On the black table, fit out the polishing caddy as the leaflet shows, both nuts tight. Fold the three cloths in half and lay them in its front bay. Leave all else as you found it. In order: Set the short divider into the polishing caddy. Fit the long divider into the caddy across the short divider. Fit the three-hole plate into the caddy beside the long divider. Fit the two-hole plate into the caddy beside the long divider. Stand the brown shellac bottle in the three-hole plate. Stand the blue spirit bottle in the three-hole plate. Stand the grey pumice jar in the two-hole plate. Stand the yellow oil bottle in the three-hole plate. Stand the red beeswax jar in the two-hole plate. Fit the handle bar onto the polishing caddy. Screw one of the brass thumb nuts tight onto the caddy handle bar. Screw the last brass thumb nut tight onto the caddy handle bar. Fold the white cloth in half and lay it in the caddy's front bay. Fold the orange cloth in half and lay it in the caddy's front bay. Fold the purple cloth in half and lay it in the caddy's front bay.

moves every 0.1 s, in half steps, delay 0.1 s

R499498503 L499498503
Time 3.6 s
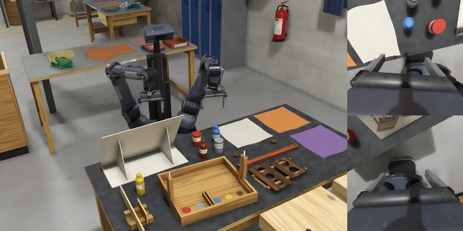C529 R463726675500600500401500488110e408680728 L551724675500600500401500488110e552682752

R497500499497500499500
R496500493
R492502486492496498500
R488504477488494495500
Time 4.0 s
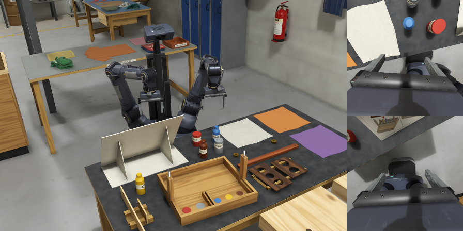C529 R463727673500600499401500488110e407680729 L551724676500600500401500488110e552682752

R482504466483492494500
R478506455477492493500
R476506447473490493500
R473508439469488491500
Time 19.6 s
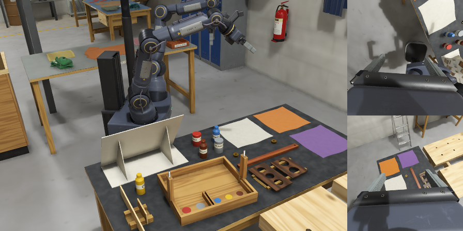C529 R589625638574567512515500401110e471609627 L557650752500600500482500402110e483608775

B501497507
B501497507
B501497508
B501497508
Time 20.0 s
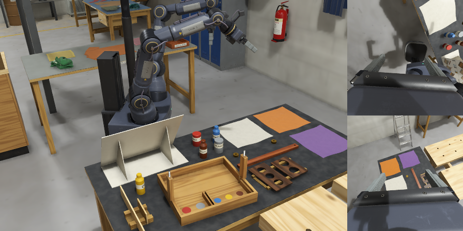C529 R591625639573567513517500402110e473609626 L556650753500600500484500401110e482608775

B502497509
B502497509
B502496509
B501496509
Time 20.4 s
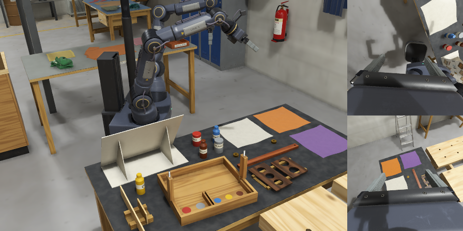C529 R593625642573567515520500402110e475609626 L555650755500600500487500401110e481608774

B501496509
B500500499
hold
hold
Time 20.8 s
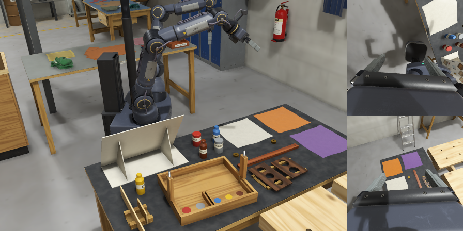C529 R594625642573567516521500402110e476609625 L554650755500600500488500401110e480608774

hold
hold
hold
hold
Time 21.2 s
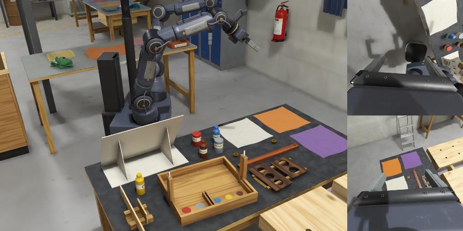C529 R594625643573567516521500402110e476609625 L554650755500600500488500401110e480608774

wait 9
B500501498
B499502494
B498503491
B498503492
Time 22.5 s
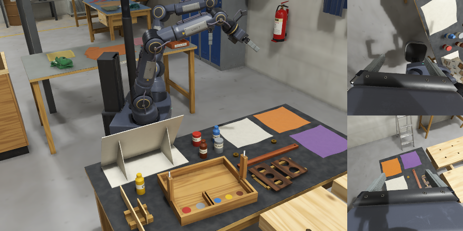C529 R593625641573567515520500402110e475609625 L555650754500600500487500401110e481608774

B500500502
B501500514
B500502529
B499505540
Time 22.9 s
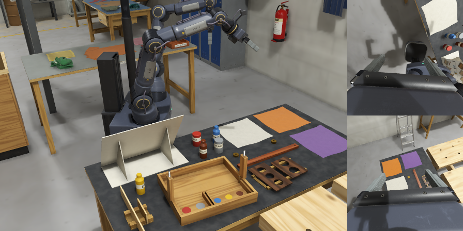C529 R594625644573567516522500402110e476609626 L554650756500600500488500401110e480608774

B499506544
B499505533
B500502515
hold
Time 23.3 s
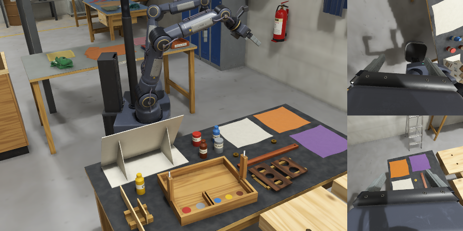C529 R599625664571567524532500405110e483608632 L547650771500600500499500400110e471607780

hold
hold
hold
hold
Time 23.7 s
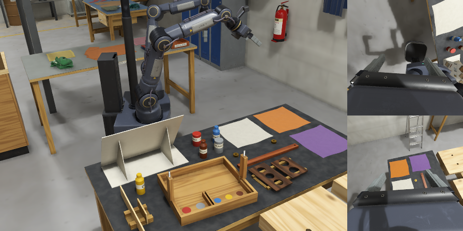C529 R599625663571567524532500405110e484609632 L547650770500600500499500400110e471608780

hold
hold
R496502493500502500500
R494506485499504503500
R492512470500506507500
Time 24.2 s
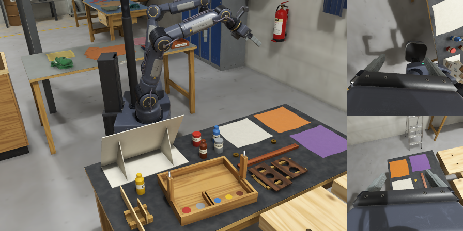C529 R599625662571567523531500405110e484608632 L547650770500600500499500400110e471608780

R491520457501510509500
R488530440500514512500
R484536430498518515500
R480542419498520520500
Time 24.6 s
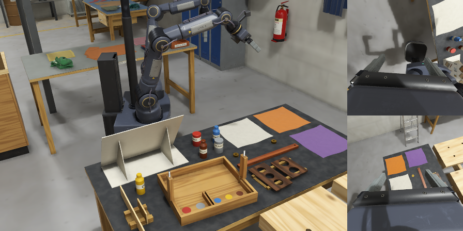C529 R597631652567572517523502403110e482608631 L547650770500600500499500400110e471608780

R480546412498522520500
R478548408500524519500
R479546410500524519500
R480544412498522520500
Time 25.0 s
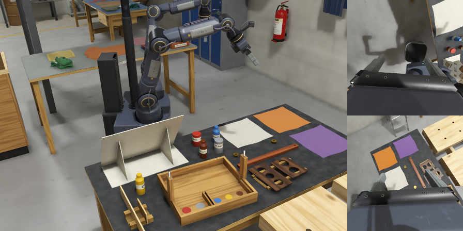C529 R592642631557582505505503400110e482609628 L547650770500600500499500400110e471608780

R479546410499522522500
R478548408499524522500
R477548411498524520500
R474548413498522520500
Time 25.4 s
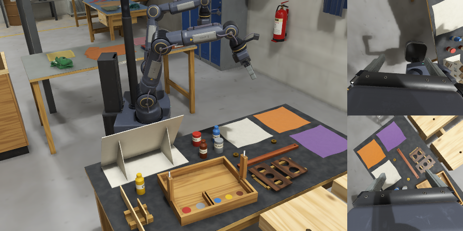C529 R589651615545589497489502401110e485610627 L547650770500600500499500400110e471608780

R470550418501522521500
R463554426504524519500
R459558431507524517500
R455560432507524517500
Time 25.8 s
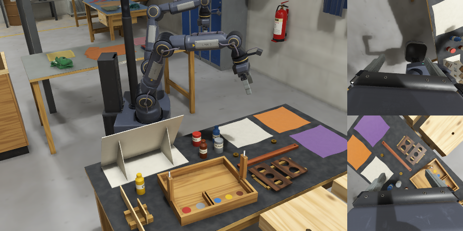C529 R582662598531595492473501404110e489613625 L547650770500600500499500400110e471608780

R457560435507524517500
R455560436507524517500
R454562434507524517500
R453562433507526517500
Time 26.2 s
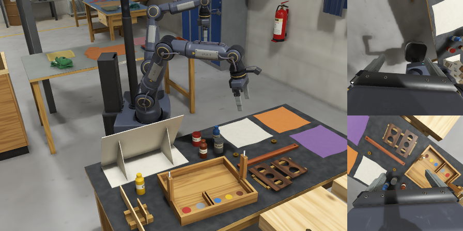C529 R573675584518598494456503410110e491615621 L547650770500600500499500400110e471608780

R455558436506524515500
R458556441506522515500
R461550446506520515500
R467540457506518510500
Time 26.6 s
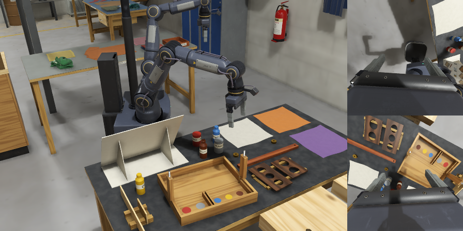C529 R564689569505600498440501420110e497621615 L547650770500600500499500400110e471608780

R475530466504514507500
R482520478503508505500
R488512488500504504500
R494504494499502503500
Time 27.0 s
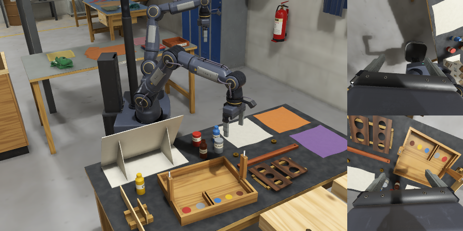C529 R560694564500600500434500425110e499624612 L547650770500600500499500400110e471608780

R497500499
hold
hold
R495502499500502500500
R488506495500504500500
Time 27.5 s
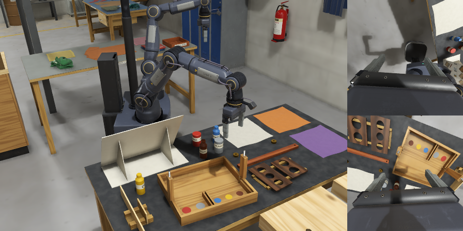C529 R560695563500600500433500425110e499624612 L547650770500600500499500400110e471608780

R478512487500508500500
R472518480500512500500
R460528472500516500500
R452536466500520500500
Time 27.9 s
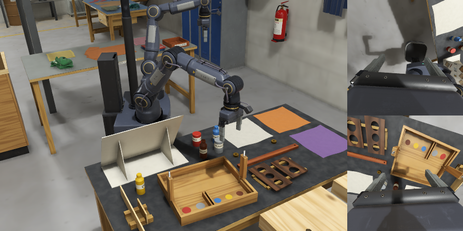C529 R555698560500600500429500430110e498624611 L547650770500600500499500400110e471608780

R446538464499522498500
R442544460499524498500
R440544457500524500500
R442544458500524500500
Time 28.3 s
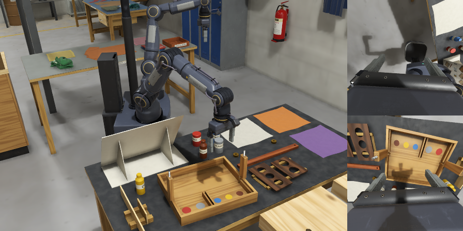C529 R543708550500600500417500444110e495625607 L547649770500600500499500400110e471608780

R444542461500522500500
R448540463500522500500
R457532470500518500500
R466524478500514500500
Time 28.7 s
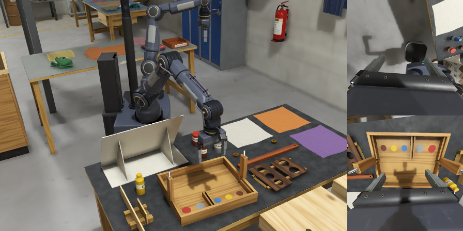C529 R532717543500600500409500458110e494627603 L547649770500600500499500400110e471608780

R477514485500508500500
R484508493500504500500
R492502498499502498500
hold
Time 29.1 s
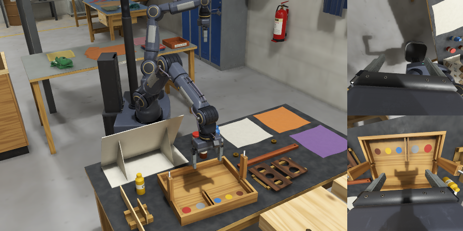C529 R529720540500600500407500462110e493628602 L547650770500600500499500400110e471608780

hold
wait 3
R499496503
hold
R499498503
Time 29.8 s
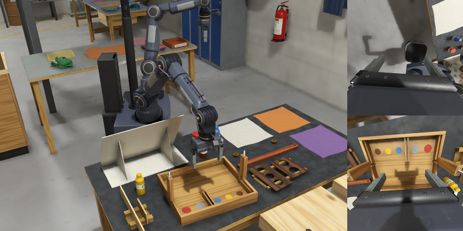C529 R529719540501600500407501462110e493628602 L547650770500600500499500400110e471608780

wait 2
R493496500500500500460
R486492499500500500460
R472484496500500500460
R461478493500500500460
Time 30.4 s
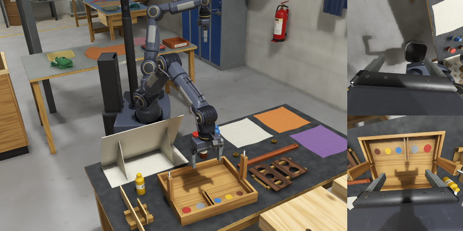C529 R527719540500600500407501462098e491627602 L547650770500600500499500400110e471608780

R447474489500498500460
R436470487498498501460
R427470483498498501500
R420474478501498502500
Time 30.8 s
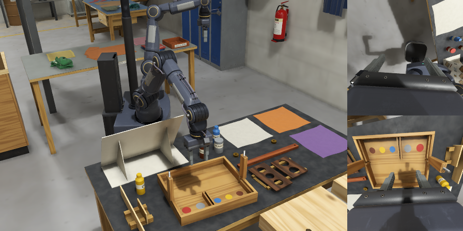C529 R516713538500600500408500461045e485623603 L547649770500600500499500400110e471608780

R415484474
R417492470500498500500
R416496468
R412496466500498500500
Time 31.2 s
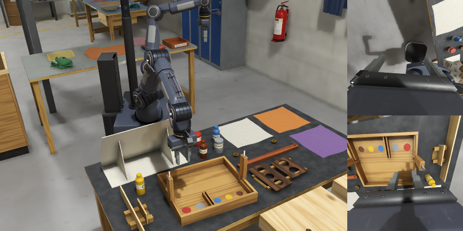C529 R501711533500600500408500460036e481623602 L547649770500600500499500400110e471608780

R415498467500496500500
R415502467
R423510471
R429522475500498500500
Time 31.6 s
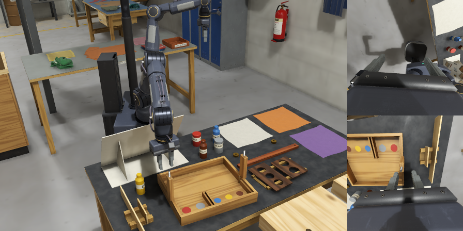C529 R484711525500600500409500458036e477624598 L547649770500600500499500400110e471608780

R439540480
R446556483498498501500
R453564488
R462560490
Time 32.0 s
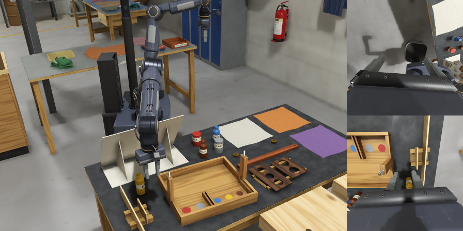C529 R469721520500600500410500457036e474631591 L547649770500600500499500400110e471608780

R468552493
R476542495500498500500
R485528498
R490514499
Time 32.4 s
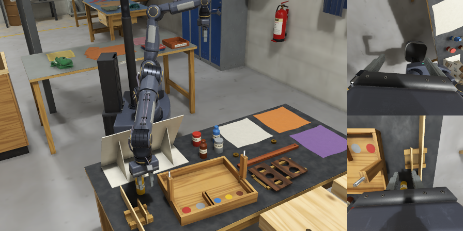C529 R464732518499600501410500456036e472636586 L547649770500600500499500400110e471608780

R494506501
hold
hold
hold
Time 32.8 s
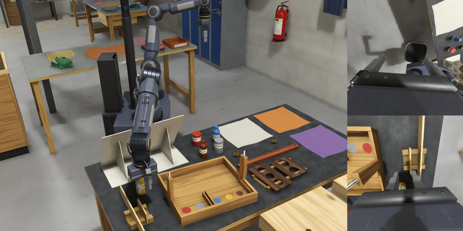C529 R463733518499600500410500456036e472636586 L547649770500600500499500400110e471608780

R497502499499500498490
R495510499
R490522494500502500500
R487532489
R485544486500502500500
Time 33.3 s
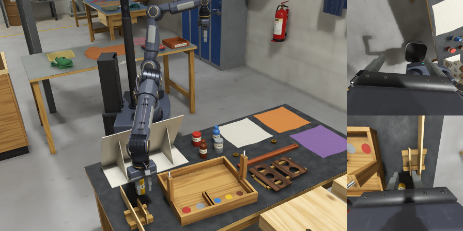C529 R462737517500600500410500456026e472640583 L547649770500600500499500400110e471608780

R485550486499504498500
R487552489
R490546494
R495540499
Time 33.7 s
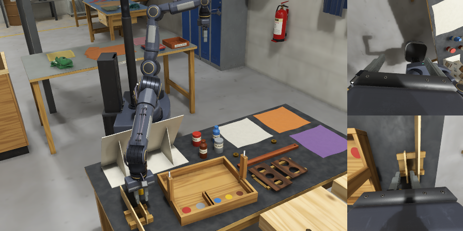C529 R459747514500600500409500458026e471647579 L547649770500600500499500400110e471608780

R498532501
R499526503
R499520503
R499512503
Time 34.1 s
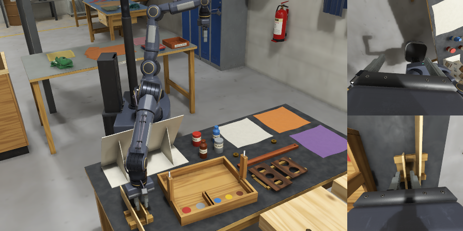C529 R459754514500600500409500458026e471650577 L547649770500600500499500400110e471608780

R498506501
hold
hold
hold
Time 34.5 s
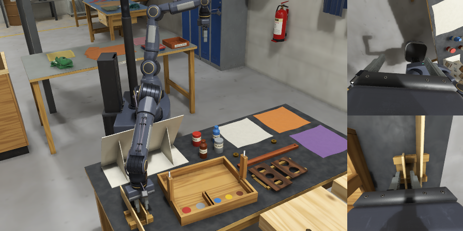C529 R459756514500600500409500458026e471652576 L547649770500600500499500400110e471608780

R499498503500500500474
hold
hold
hold
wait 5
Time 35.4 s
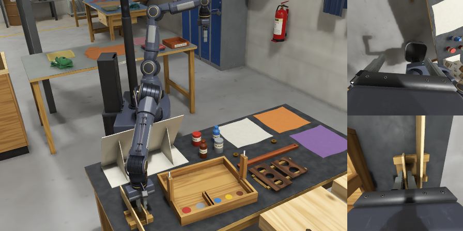C529 R459756514500600500409500458005e471652576 L547649770500600500499500400110e471608780

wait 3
R498494501
R498490501
R498484501
R499478503
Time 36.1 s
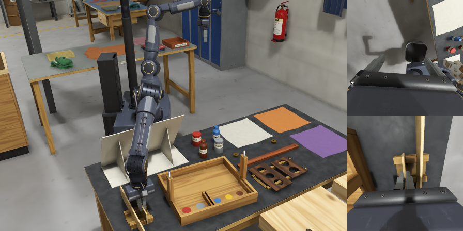C529 R459755514500600500409500458005e471651577 L547649770500600500499500400110e471608780

R499468503
R499462503
R503456498
R511452491
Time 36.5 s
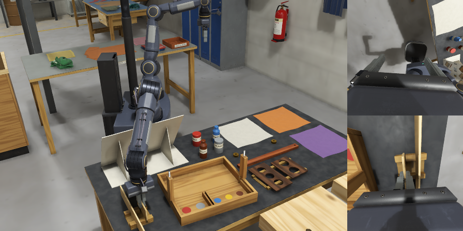C529 R459750514500600500409500458005e471648578 L547649770500600500499500400110e471608780

R526448477
R541448464498502501500
R552448455498504501500
R561450457500504500500
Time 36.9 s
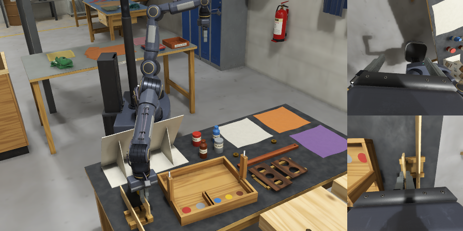C529 R464740509500600500409500459005e472647579 L547649770500600500499500400110e471608780

R567460472
R576472490500502500500
R586484507499504498500
R588492520
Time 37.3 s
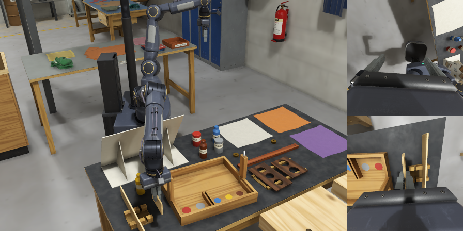C529 R481731503500600500408500461005e479651579 L547649770500600500499500400110e471608780

R588498527500502500500
R585500533500502500500
R583504539
R581506543499502498500
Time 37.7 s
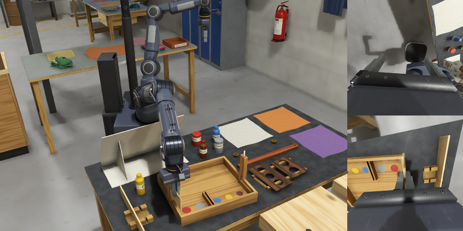C529 R497731507500600500407500463005e485649581 L547650770500600500499500400110e471608780

R577512547
R573516549500502500500
R571520553
R569522554
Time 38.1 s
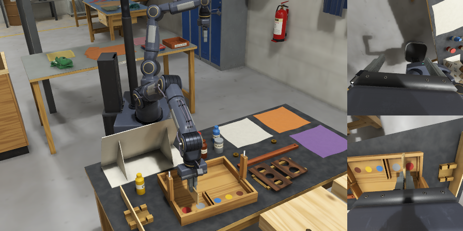C529 R514734516500600499407500464005e493646587 L547650770500600500499500400110e471608780

R565522550
R553524543500502500500e536504521
R533524529
R515524514
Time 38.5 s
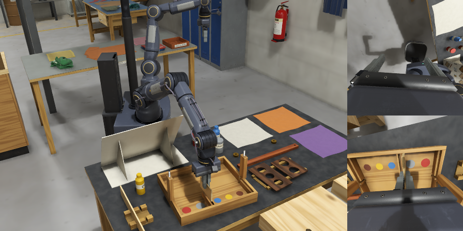C529 R528739526500600500406499465005e501646591 L547649770500600500499500400110e471607780

R502520503
R499516503
R498510501
hold
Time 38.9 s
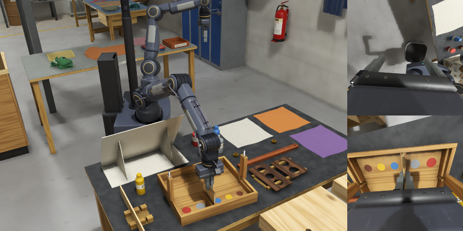C529 R530744528500600500406500465005e503648592 L547649770500600500499500400110e471607780

R498500501
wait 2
R499500503
R499504503
R499508503
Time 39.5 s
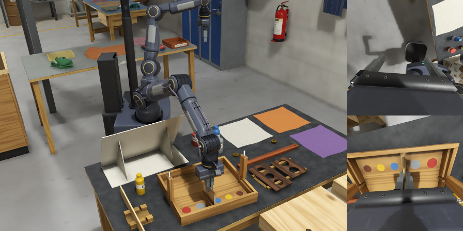C529 R530745528500600500406500465005e503648591 L547649770500600500499500400110e471607780

R501512502502498499500
R498498501500500500500
R497492499500500500500
hold
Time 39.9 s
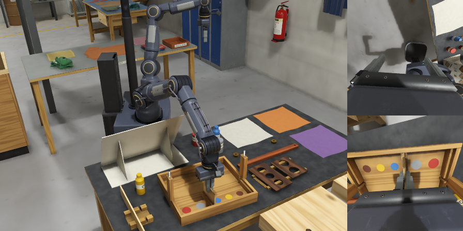C529 R531746528500600500406500465005e503649591 L547650770500600500499500400110e471607780

hold
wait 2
R499496503
R499496505
hold
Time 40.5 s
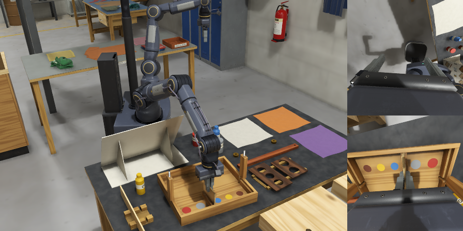C529 R531746528500600500407500465005e503648591 L547649770500600500499500400110e471607780

R496498505
R496500505
R498502504
R499506503
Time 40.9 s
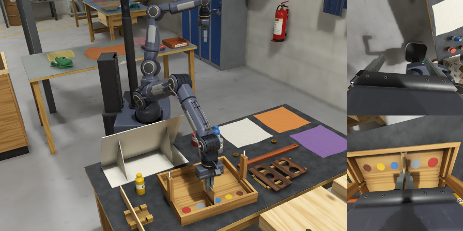C529 R530746529500600500407500465005e503648592 L547649770500600500499500400110e471607780

R498508501
R498510501
R498508501
R499508503
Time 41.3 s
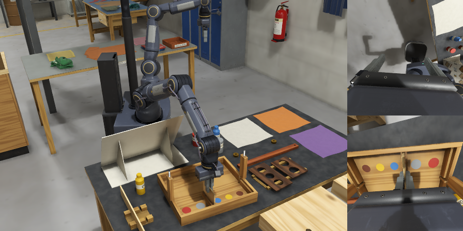C529 R530748529500600500407500465005e503649591 L547649770500600500499500400110e471607780

R498506501
R497504502
R498504501
R499504503
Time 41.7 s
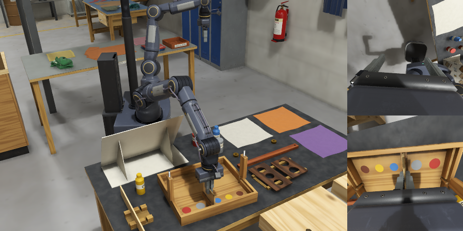C529 R530749529500600500406500465005e504650591 L547649770500600500499500400110e471607780

R499506503
R498508501
R498508501
R498508501
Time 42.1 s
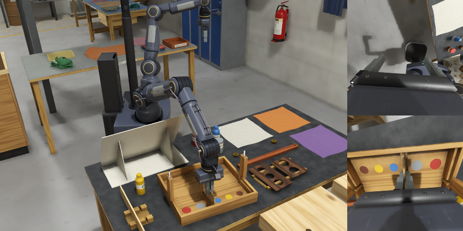C529 R530752529500600500406500465005e504651590 L547649770500600500499500400110e471607780

R499508503
R499510503
R499508503
R498508501
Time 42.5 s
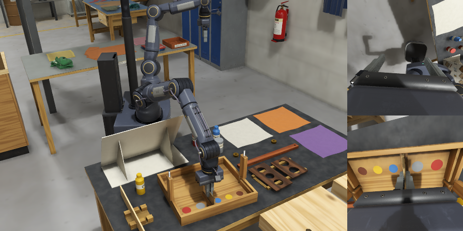C529 R530754529500600500406500465005e504652590 L547649770500600500499500400110e471607780

R498506501
R497504502
R498504504
R498508504
R498498501
